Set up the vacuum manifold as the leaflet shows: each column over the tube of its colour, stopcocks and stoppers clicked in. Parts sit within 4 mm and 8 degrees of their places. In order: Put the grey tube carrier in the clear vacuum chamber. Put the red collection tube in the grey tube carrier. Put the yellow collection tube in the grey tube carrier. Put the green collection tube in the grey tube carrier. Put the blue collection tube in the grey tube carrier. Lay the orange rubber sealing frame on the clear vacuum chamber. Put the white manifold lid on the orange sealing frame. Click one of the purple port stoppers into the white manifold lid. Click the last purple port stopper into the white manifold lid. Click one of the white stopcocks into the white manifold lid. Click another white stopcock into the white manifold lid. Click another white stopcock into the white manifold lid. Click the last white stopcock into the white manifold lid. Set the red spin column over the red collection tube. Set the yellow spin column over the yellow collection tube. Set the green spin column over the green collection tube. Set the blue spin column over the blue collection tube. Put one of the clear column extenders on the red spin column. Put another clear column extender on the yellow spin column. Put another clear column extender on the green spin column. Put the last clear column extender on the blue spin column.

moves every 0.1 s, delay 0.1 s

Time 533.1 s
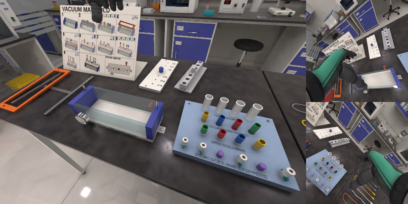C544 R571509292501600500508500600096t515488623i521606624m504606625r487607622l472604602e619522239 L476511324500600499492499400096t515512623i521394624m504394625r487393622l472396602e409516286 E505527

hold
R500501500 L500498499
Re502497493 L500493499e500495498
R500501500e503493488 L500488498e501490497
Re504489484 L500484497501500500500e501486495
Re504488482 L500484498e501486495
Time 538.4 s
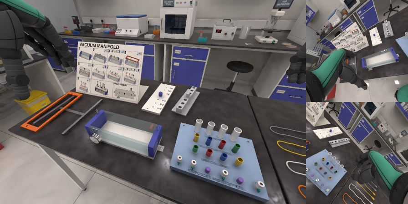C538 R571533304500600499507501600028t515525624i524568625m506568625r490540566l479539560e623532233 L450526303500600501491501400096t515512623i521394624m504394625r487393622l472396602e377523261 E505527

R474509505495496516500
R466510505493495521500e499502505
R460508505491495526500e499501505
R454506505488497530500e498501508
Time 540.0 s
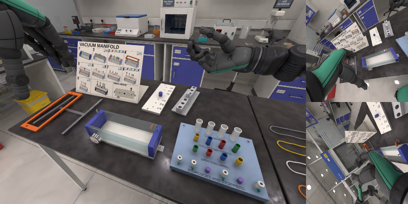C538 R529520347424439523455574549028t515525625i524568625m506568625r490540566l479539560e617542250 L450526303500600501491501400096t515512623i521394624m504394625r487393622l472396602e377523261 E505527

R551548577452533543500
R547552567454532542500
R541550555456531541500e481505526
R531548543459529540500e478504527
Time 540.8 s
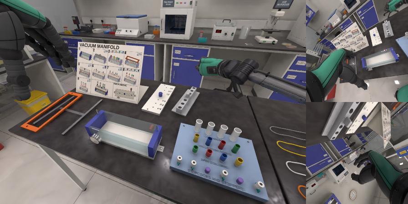C538 R562560397534508594411534530028t515525625i524568625m506568625r490540566l479539560e602547270 L450526303500600501491501400096t515512623i521394624m504394625r487393622l472396602e377523261 E505527

R482527497469517530500e476494520
R478522492471515527500e478493517
R476516489474513524500e479493515
R476513488477511520500e481495512
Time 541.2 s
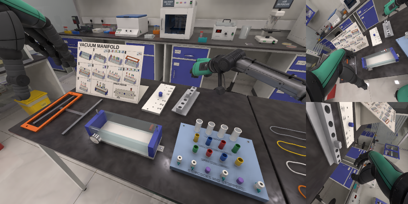C538 R557573397540557572409512541028t515525625i524568625m506568625r490540566l479539560e592545279 L450526303500600501491501400096t515512623i521394624m504394625r487393622l472396602e377523261 E505527

R478508489481509517500e484495510
R481506489484506513500e487497508
R485502491488504510500e490497505
R489501494492503507500e493498504
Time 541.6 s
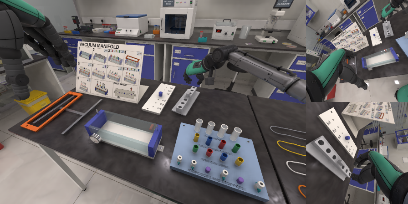C538 R546579390527587542414502552028t515525625i524568625m506568625r490540566l479539560e586543283 L450526303500600501491501400096t515512623i521394624m504394625r487393622l472396602e378523261 E505527

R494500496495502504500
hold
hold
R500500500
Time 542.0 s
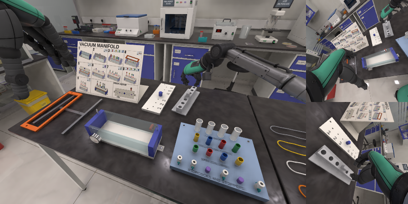C538 R543580388522591534416500554028t515525625i524568625m506568625r490540566l479539560e584542284 L450526303500600501491501400096t515512623i521394624m504394625r487393622l472396602e378523261 E505527

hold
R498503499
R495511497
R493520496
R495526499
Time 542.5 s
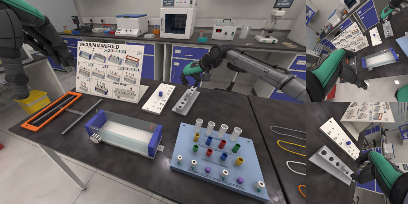C538 R542582388522591534416500554028t515525625i524568625m506568625r490540566l479539560e584543284 L450526303500600501491501400096t515512623i521394624m504394625r487393622l472396602e378523261 E505527

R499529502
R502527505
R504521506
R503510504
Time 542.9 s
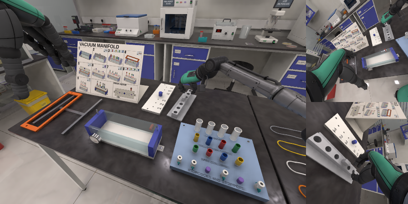C538 R541593388522591534416500554028t515525625i524568625m506568625r490540566l479539560e582548284 L450526303500600501491501400096t515512623i521394624m504394625r487393622l472396602e378523261 E505527

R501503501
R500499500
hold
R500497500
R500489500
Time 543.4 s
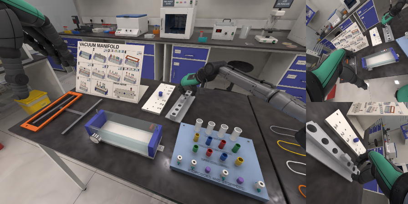C538 R542595390522591534416500554028t515525625i524568625m506568625r490540566l479539560e581549284 L450526303500600501491501400096t515512623i521394624m504394625r487393622l472396602e378523261 E505527

R500480500
R500477500
R500480500
R500488500
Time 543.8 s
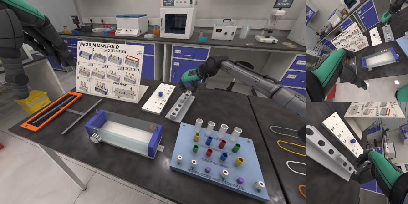C538 R542589390522591534416500554028t515525625i524568625m506568625r490540566l479539560e582547284 L450526303500600501491501400096t515512623i521394624m504394625r487393622l472396602e378523261 E505527

hold
hold
R493499490e509497496
R485499480e516497492
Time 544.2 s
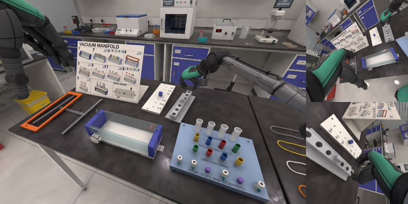C538 R542586390522591534416500554028t515525625i524568625m506568625r490540566l479539560e582546284 L450526303500600501491501400096t515512623i521394624m504394625r487393622l472396602e378523260 E505527

R480500473501499500500e519499490
R480502473
R483508477500499500500
R487514484499499500500
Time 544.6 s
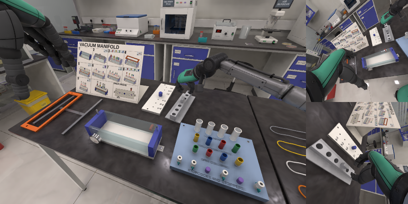C538 R536587382522591535415500553028t515525625i524568625m506568625r490540566l479539560e588546281 L450526303500600501491501400096t515512623i521394624m504394625r487393622l472396602e378523261 E505527

R495520495
R501522503
R503516505
hold
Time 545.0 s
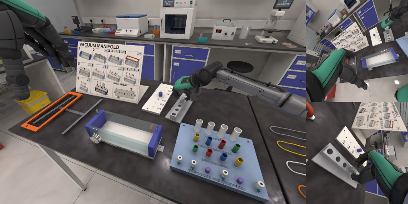C538 R532594377522591535415500553028t515525625i524568625m506568625r490540566l479539560e589549280 L450526303500600501491501400096t515512623i521394624m504394625r487393622l472396602e378523260 E505527

hold
hold
hold
Rt500504500i500498500m500497500
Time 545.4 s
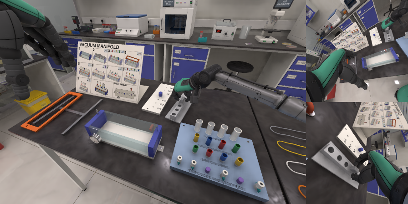C538 R532596378522591535415500553028t515525625i524568625m506568625r490540566l479539560e589550280 L450526303500600501491501400096t515512623i521394624m504394625r487393622l472396602e378523261 E505527

Rt500506500i500496500m500495500
Rt500506500i500496500m500495500
Rt500505500i500495500m500495500
Rt500505500i500496500m500495500
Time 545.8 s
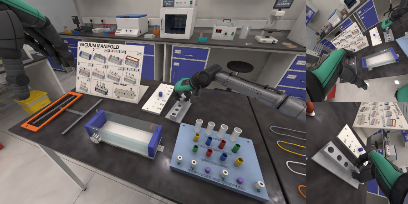C538 R532596378522591535415500553017t515531625i524564625m506563625r490540566l479539560e589550280 L450526303500600501491501400096t515512623i521394624m504394625r487393622l472396602e378523261 E505527

Rt500505500i500495500m500495500
Rt500500499i500495500m500495500
Rt500499499i500495500m500500499
Rt500507498i500498499m500497498
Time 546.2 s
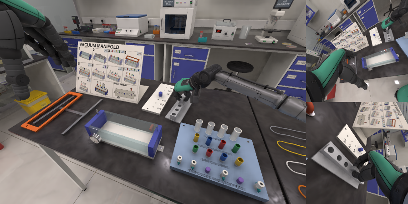C538 R532596378522591535415500553012t515532625i524559626m506559626r490540566l479539560e589549280 L450526303500600501491501400096t515512623i521394624m504394625r487393622l472396602e378523261 E505527

Rt501517495i499497498m500494497r500500498l500500498
Rt502524492i498493497m500490496r500500497l501500497
Rt502523492i498491497r500500497
R500498500m499489495r500500497l501501497
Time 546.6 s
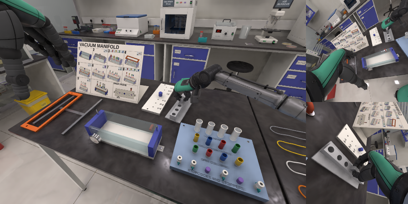C538 R532596378522591535415500553009t515535624i524559625m507559625r490540564l479539557e588550280 L450526303500600501491501400096t515512623i521394624m504394625r487393622l472396602e377523261 E505527

R500491500500499500500i498490496r500500497
R499481499500498500500r500500497l500500498
R495469496500492500500t502521492r500500497l500500498
R490462491500486500500
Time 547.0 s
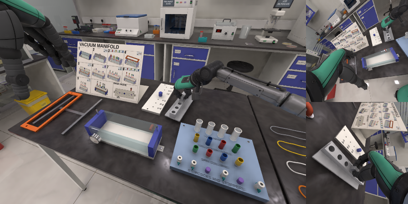C538 R532592378521591535414500552009t515535624i523559625m506559625r490540561l479540555e589548280 L450526303500600500491500400096t515512623i521394624m504394625r487393622l472396602e377523260 E505527

R484462487500482500500r500501497l500501498e501486501
R480466484500481500500
R478473483499481500500
R477476482499481501500r499501499l500501499
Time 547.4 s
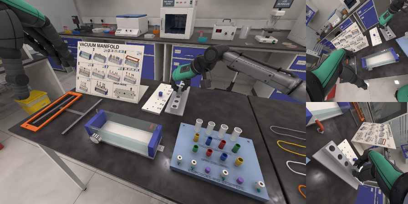C538 R525577372512591540404500528009t516535624i523559625m506559625r490541557l479541552e589543281 L450526303500600501491501400096t515512623i521394624m504394625r487393622l472396602e378523260 E505527

R476479481499481501500
R476480481500481500500
R476483482500481500500m499488494r500502499
R477485482499481500500
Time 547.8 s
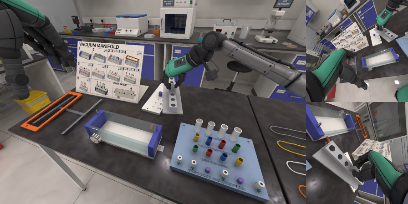C538 R515569365501591541400500501009t516535624i523559625m506559625r490542557l478541552e587542282 L450526303500600501491501400096t515512623i521394624m504394625r487393622l472396602e377523260 E505527

R477486482499481500500
R477486482499481500500
R476487482500481501500e486494506
R476489482500481500500
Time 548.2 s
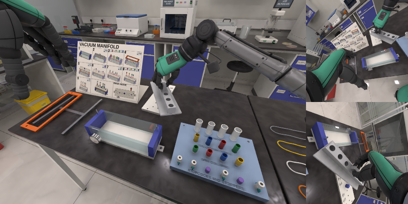C538 R505563358490591539403500474009t516535624i523559625m506558625r490543556l478542551e582541285 L450526303500600501491501400096t515512623i521394624m504394625r487393622l472396602e378523260 E505527

R476490482500481500500t501521492l500500499
R475491481499481500500
R475491481499481500500
R475492481500481500500
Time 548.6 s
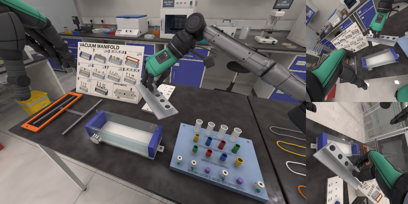C538 R495560351480591535414500450009t516535624i523559625m506558625r490543556l478542551e575540288 L450526303500600501491501400096t515512623i521394624m504394625r487393622l472396602e377523260 E505527

R474494480500481500500
R473495480500481500500
R472497479499481500500
R472499479499481500500t500520492
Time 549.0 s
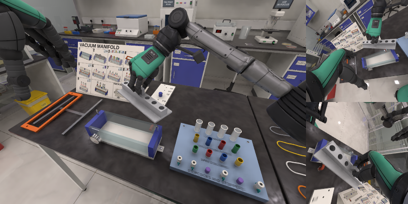C538 R484558343471591529430500428009t516535624i523559625m506558625r490543556l478542551e565539290 L450526303500600501491501400096t515512623i521394624m504394625r487393622l472396602e377523260 E505527

R471504479500481500500e474497503
R471509479500481500500
R474519481500482500500
R478527484500483500500e477506500
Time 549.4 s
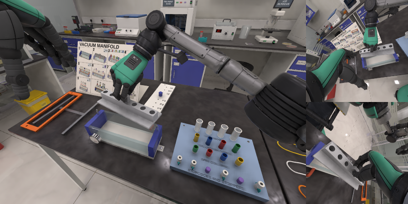C538 R472561334464591520452500412009t515535624i523559625m506558625r490543556l478542551e554538291 L450526303500600501491500400096t515512623i521394624m504394625r487393622l472396602e378523260 E505527

R488533490500488500500e487507500
R496530496500494500500e496507500
R501519500
hold
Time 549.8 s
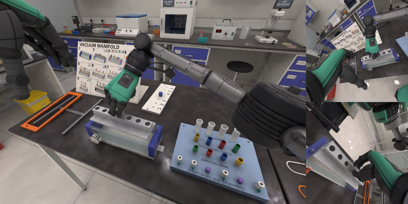C538 R467572330462591514465500406009t515535624i523559625m506558625r490543556l478542551e549541291 L450526303500600501491501400096t515512623i521394624m504394625r487393622l472396602e378523260 E505527

R500499499500500500500
hold
R500499499
hold
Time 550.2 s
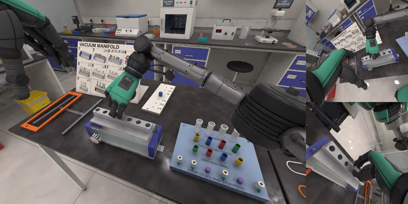C538 R467574330462591514465500406009t515535624i523559625m506558625r490543556l478542551e549542291 L450526303500600501491501400096t515512623i521394624m504394625r487393622l472396602e378523261 E505527

R501500500501498500500
R501502499502496500500
R500503498502496500500e498497501
hold
hold
